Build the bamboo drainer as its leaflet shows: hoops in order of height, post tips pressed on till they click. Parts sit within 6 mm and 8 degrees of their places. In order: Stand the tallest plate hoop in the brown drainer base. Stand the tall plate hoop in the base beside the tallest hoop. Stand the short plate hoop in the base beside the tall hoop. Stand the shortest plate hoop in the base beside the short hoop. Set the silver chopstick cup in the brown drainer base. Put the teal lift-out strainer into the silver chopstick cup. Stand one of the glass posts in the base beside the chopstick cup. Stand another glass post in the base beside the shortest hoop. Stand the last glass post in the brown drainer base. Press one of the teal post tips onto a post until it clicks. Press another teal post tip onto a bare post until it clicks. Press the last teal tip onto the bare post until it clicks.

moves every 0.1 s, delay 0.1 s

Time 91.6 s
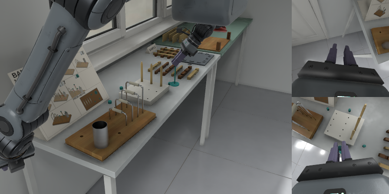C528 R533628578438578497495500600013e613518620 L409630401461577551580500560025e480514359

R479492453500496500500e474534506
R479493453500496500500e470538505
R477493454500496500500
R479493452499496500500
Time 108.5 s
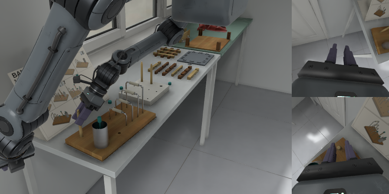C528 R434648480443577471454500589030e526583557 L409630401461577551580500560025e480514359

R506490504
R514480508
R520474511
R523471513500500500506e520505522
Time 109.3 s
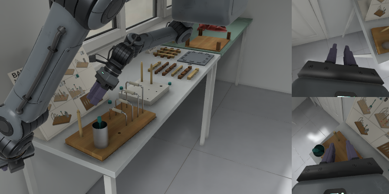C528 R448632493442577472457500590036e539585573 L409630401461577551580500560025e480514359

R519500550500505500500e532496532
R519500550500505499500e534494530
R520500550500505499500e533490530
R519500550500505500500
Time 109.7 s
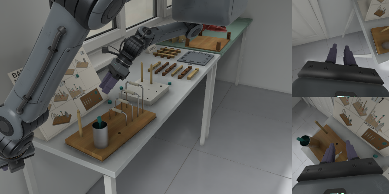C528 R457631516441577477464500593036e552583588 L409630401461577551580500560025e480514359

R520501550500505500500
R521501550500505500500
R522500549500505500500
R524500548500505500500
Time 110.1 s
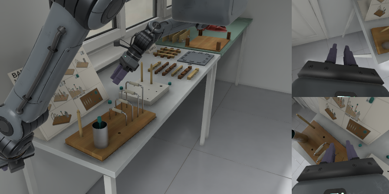C528 R466631539439577481471500596036e567576601 L409630401461577551580500560025e480514359

R528500546500505500500
R530500544500506500500
R532501542501505500500
R534500541501505500500
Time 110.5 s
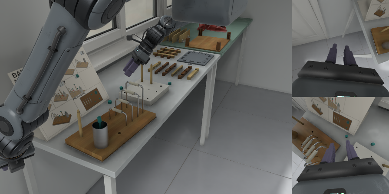C528 R478631559438577487479500598036e583564612 L409630401461577551580500560025e480514359

R535500540500505500500
R537500539500505500500
R537500539500505500500
R537500539500505500500
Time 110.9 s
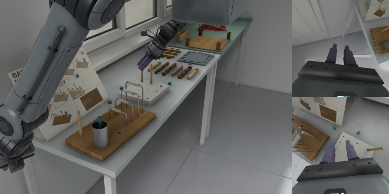C528 R494631577437577492487500599036e598548618 L409630401461577551580500560025e480514359

R537500539500505500500
R537501538500505500500
R533505537500506500500
R526509534500505500500
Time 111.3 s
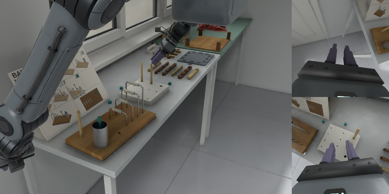C528 R511631595437577497495500600036e607529621 L409630401461577551580500560025e480514359

R510514522500503500500
R496515509
R493510501
hold
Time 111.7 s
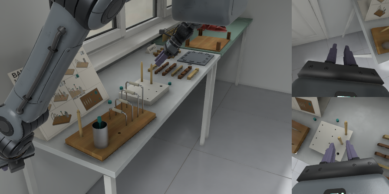C528 R514637603436577499499501600036e608527621 L409630401461577551580500560025e480514359

hold
hold
hold
hold
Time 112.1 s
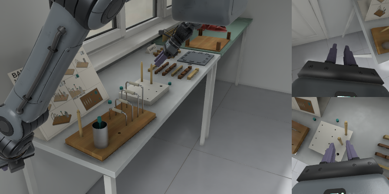C528 R513637603437577499499500600036e608528621 L409630401461577551580500560025e480514359

hold
R494508499
R487516499
R483519498
R483520499
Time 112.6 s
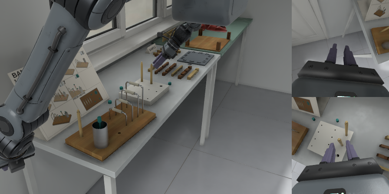C528 R511641602437577499499500600036e606533620 L409630401461577551580500560025e480514359

R486518500501500499500
R489513500
R494507500500500500500
hold
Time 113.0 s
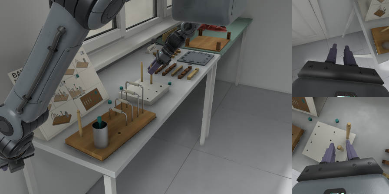C528 R504648602437578499498499600036e603543618 L409630401461577551580500560025e480514359

hold
R500499500500500500464
hold
R500500500
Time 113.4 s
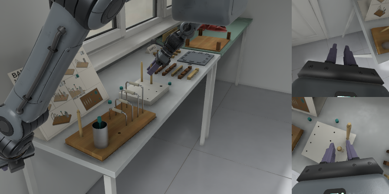C528 R504649602437578499499500600036e603544618 L409630401461577551580500560025e480514359

hold
hold
hold
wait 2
R500489500
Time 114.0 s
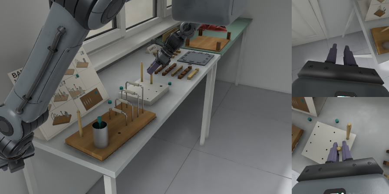C528 R504649602437578499499500600015e603544618 L409630401461577551580500560025e480514359

R500477500
R499470500
R495469495
R484478484500498500500
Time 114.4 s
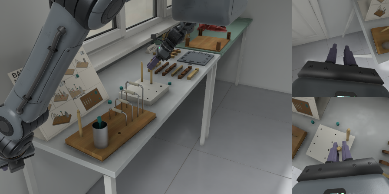C528 R504640602437578500499500600015e604538620 L409630401461577551580500560025e480514359

R474489473500496500500
R467496464500496500500
R464500462500496500500
R463501461500495500500
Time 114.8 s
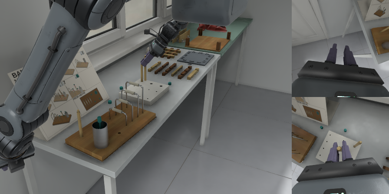C528 R494634591437578497494500600015e600543619 L409630401461577551580500560025e480514359

R463501461500495500500
R464502461500496500500
R466502460500495500500
R468501458500495500500
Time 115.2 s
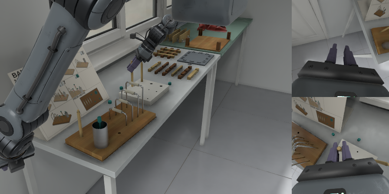C528 R477635573437578492487500599015e587560614 L409630401461577551580500560025e480514359

R470501456500495500500
R473502454500495500500
R476502452500495500500
R479501451499496500500
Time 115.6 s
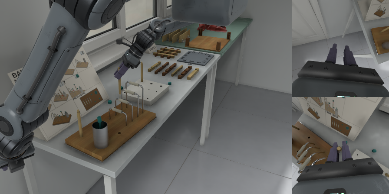C528 R464635554438578487479499598015e572572606 L409630401461577551580500560025e480514359

R482501450499496500500
R484501450500495500500
R485501449500495500500
R485501449500496500500
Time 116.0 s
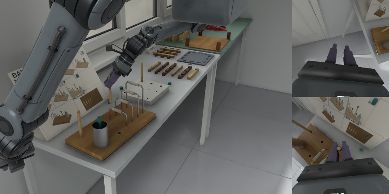C528 R456636531439578483472500596015e559580595 L409630401461577551580500560025e480514359

R485501449500496500500
R486503452500495500500
R488506457500496500500
R492510472500498500500
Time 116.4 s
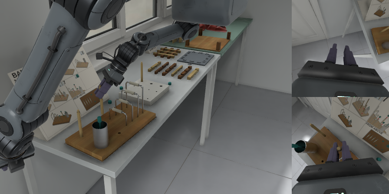C528 R449637508441578479466500594015e546584582 L409630401461577551580500560025e480514359

R497514487
R500511497500499500500
hold
hold
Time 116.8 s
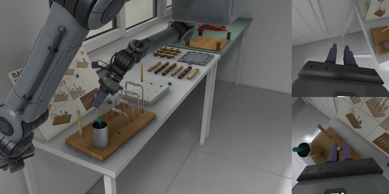C528 R447642500441578477464500593015e541585577 L409630401461577551580500560025e480514359

hold
R500500500
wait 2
R500501500e503502498
R499503500
R499505500499500501500
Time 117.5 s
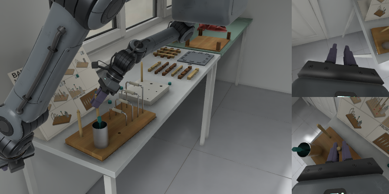C528 R447642501442578477463500593015e542585576 L409630401461577551580500560025e480514359

R499505500
R500506501
R501505500
R500505500
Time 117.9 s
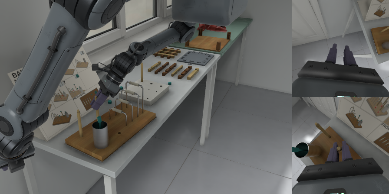C528 R447644501441577477463500593015e542585576 L409630401461577551580500560025e480514359

R500506500
R500506500
R500505500
R500504500
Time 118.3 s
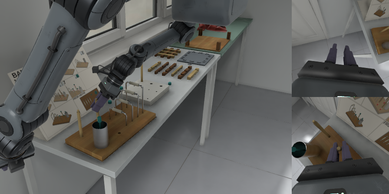C528 R447647501441577477463500593015e542585576 L409630401461577551580500560025e480514359

hold
hold
R501500500501500500515
hold
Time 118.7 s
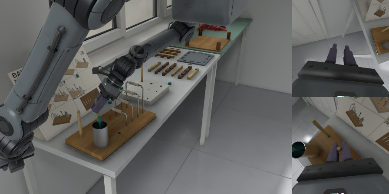C528 R447648500441577477463500593015e542585576 L409630401461577551580500560025e480514359

hold
hold
hold
hold
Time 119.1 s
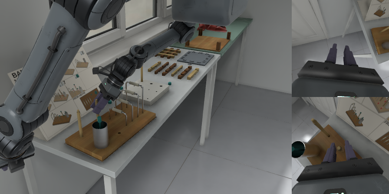C528 R447648500441577477463499593030e542585576 L409630401461577551580500560025e480514359

hold
hold
hold
hold
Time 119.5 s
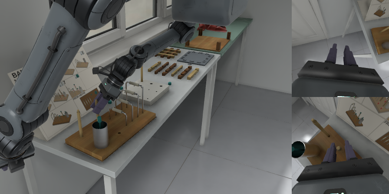C528 R447648500441577477463499593030e542585576 L409630401461577551580500560025e480514359

R507490503
R515479506
R522473509
R524468511500500500506
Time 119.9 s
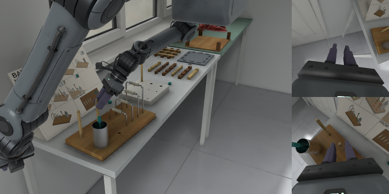C528 R452642502441577477463499593030e544585579 L409630401461577551580500560025e480514359

R524466516500501500500e523498518
R522468523500502499500
R522475534500503499500
R521484544500505500500
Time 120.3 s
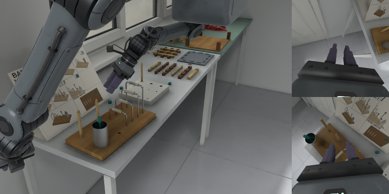C528 R462627511441577478465500594036e554584587 L409630401461577551580500560025e480514359

R522494549500505500500
R522501550500504500500
R522504550500504500500e538477527
R523504550500505500500
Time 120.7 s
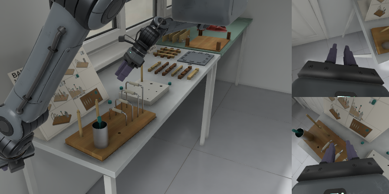C528 R472625533439577482472500596036e569576601 L409630401461577551580500560025e480514359

R523504550500505500500
R522504550500505500500
R522504550500505500500
R523504550500504500500
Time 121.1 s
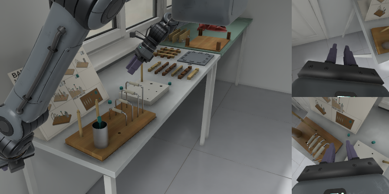C528 R482627555438577487479500598036e585563612 L409630401461577551580500560025e480514359

R523504550500504500500
R523504550500505500500
R522503550500505500500
R523504550500504500500
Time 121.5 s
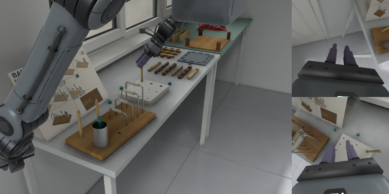C528 R492628578437577491486500599036e597547619 L409630401461577551580500560025e480514359

R523504550500504500500
R522504550500505500500
R517507547500505500500
R512512541500504500500
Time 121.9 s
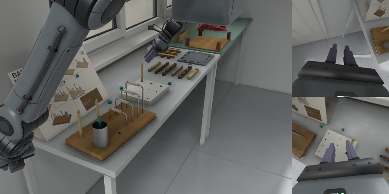C528 R501630600437577495493500600036e604533621 L409630401461577551580500560025e480514359

R501516526
R493516511
R493510501
hold
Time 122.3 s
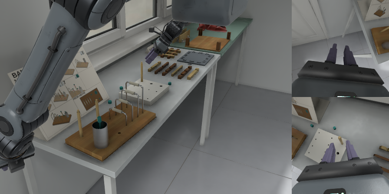C528 R501636610437577497496500600036e604534621 L409630401461577551580500560025e480514359

hold
R500500501
hold
hold
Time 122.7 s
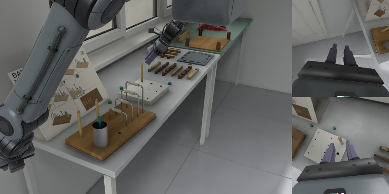C528 R501637610437577497496500600036e603535621 L409630401461577551580500560025e480514359

hold
R494507500500501500500
R487515500
R482520499
R482521500501500500500
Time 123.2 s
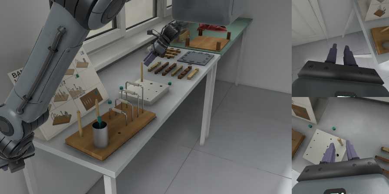C528 R498640610437577498497500600036e602539620 L409630401461577551580500560025e480514359

R485518500
R489514499
R494507500
R498502500
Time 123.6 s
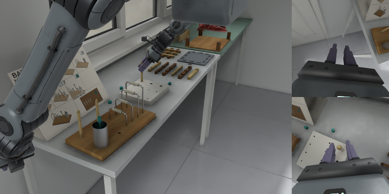C528 R491648610437577498496500600036e596549618 L409630401461577551580500560025e480514359

hold
R500500500500500500464
hold
hold
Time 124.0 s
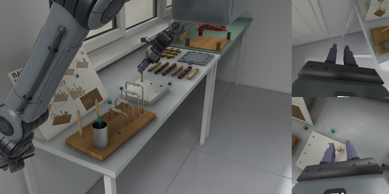C528 R491649610437577498496500600036e596550618 L409630401461577551580500560025e480514359

hold
hold
hold
hold
